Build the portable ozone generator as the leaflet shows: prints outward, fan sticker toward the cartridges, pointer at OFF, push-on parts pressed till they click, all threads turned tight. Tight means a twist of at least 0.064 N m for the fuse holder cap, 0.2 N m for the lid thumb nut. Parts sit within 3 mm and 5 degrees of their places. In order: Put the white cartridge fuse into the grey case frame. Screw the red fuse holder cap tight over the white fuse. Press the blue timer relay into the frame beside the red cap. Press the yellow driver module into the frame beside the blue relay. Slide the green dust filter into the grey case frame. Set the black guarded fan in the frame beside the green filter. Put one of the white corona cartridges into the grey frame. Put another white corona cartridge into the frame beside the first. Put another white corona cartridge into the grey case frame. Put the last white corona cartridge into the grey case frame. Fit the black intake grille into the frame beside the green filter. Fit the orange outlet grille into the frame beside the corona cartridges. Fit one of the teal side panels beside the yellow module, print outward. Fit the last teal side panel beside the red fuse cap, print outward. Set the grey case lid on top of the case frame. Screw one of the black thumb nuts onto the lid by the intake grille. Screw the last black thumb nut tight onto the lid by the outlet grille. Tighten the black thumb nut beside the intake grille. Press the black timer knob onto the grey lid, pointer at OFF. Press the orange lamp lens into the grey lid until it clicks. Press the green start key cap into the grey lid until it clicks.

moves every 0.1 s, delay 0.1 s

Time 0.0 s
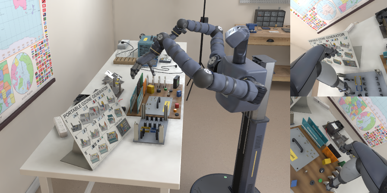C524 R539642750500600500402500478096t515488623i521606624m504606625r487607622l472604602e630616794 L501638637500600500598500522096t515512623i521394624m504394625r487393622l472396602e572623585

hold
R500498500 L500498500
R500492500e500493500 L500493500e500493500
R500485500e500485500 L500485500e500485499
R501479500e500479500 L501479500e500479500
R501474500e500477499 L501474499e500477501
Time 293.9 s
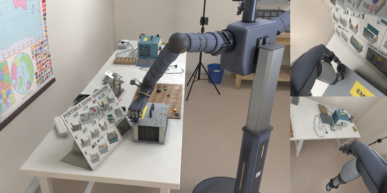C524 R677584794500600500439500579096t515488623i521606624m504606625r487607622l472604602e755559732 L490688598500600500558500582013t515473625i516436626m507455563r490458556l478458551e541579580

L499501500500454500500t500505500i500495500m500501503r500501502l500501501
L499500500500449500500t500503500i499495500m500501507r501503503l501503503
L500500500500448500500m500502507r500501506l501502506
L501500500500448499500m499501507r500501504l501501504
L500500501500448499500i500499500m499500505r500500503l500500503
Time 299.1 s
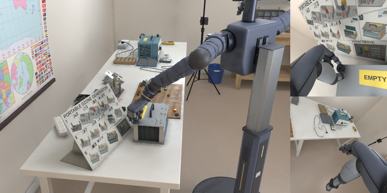C524 R677584794500600500439500579096t515488623i521606624m504606625r487607622l472604602e755559732 L490688598500600500596500528010t515472624i516437625m507456568r490460560l479459554e564592563

L499500499500552500500m500500497r500499498l500500498
L499500500500551501500t500486496i501514496m500500497r500499498l500499498
L499500500501551501500e464481526
L499500500501552500500
L500500499500552499500i502513496m500499499r499499499
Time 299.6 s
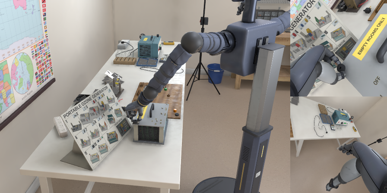C524 R677584794500600500439500579096t515488623i521606624m504606625r487607622l472604602e755559732 L490688598499600500578501437010t516472624i515437625m507456564r490459557l479459551e552576572

L500501499500552499500
L500501499500553499500
L500500499500553499500t499486496r500498499
L500500499499552499500
L499501499499552500500
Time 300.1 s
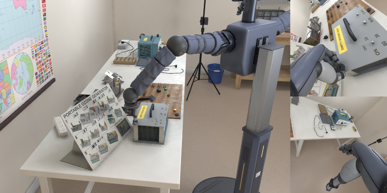C524 R677584794500600500439500579096t515488623i521606624m504606625r487607622l472604602e755559732 L490688598500600501491501400010t515471624i515436625m507455563r490458556l478458551e538584581

L499501499500553500500
L499500499500553500500
L499501499499552500500
L499501499499552500500
L499500499499553500500
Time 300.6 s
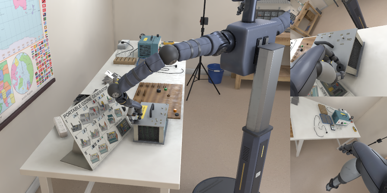C524 R677584794500600500439500579096t515488623i521606624m504606625r487607622l472604602e755559732 L490688598500600501413500451010t514471624i515436625m507455563r490457556l478458551e530596589

L498500500499553500500
L499500500499552500500
L499501499500552500500t503487497
L499500499500552500500
L499500500500552501500
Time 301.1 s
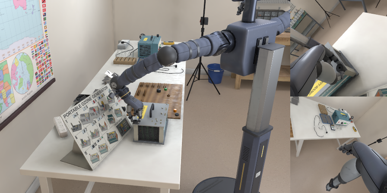C524 R677584794500600500439500579096t515488623i521606624m504606625r487607622l472604602e755559732 L490688598501600500411500545010t513471624i515436625m507455563r490457556l478458551e529597590

L499500500500552501500e509487488
L499500499500552500500
L499500499499552500500
L499501499499552501500e514481486
L499501500500552501500
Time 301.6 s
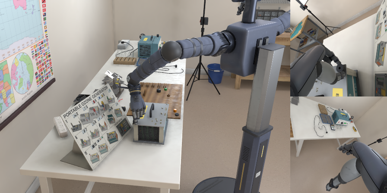C524 R677584794500600500439500579096t515488623i521606624m504606625r487607622l472604602e755559732 L490688598500600500487500599011t514472624i515437625m507455563r490457556l478458551e534589585

L499500500501551500500
L500500500500543500500
L500500500500532500500
L500500500500518500500
hold
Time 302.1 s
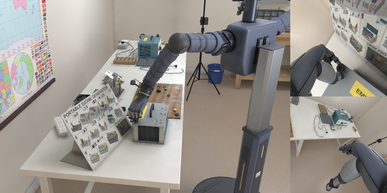C524 R677584794500600500439500579096t515488623i521606624m504606625r487607622l472604602e755559732 L490688598500600500565500576011t515472625i515437625m507455563r490457556l478458551e542578580

Lt502488497i502511497
hold
Lt501490497i501509497
L499500500500501500500t500496499i500504499
Lt500501500i500499500
L500500500500491500500t500502500i500498500
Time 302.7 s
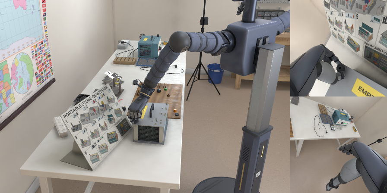C524 R677584794500600500439500579096t515488623i521606624m504606625r487607622l472604602e755559732 L490688598500600500569500572011t515472624i515436625m507455563r490457556l478458551e542577579

L500500500500479500500t500503500i500497500
L499501500500464500500t500504500i500496500
L499501500500453500500t500504500i500495500m500501505r500501502l500501503
L500501500500448500500i500496500m500501506r500502506
L500500500500447500500i500497500m500500507r500501505l501502506
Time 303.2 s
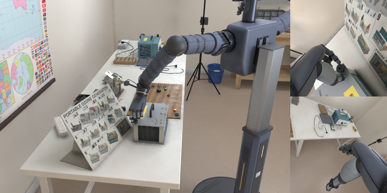C524 R677584794500600500439500579096t515488623i521606624m504606625r487607622l472604602e755559732 L490688598500600500528500596018t514477625i515432625m507456564r490457556l478459552e538584582

L500500500500446500500t501501500m500500506r500501503
L500500500500446499500m500500505r500502504l500500503
L500500500500447499500m500500502l500500502
L500500500500447499500m499500502r500501503l500500502
L500500500500447500500r500500502
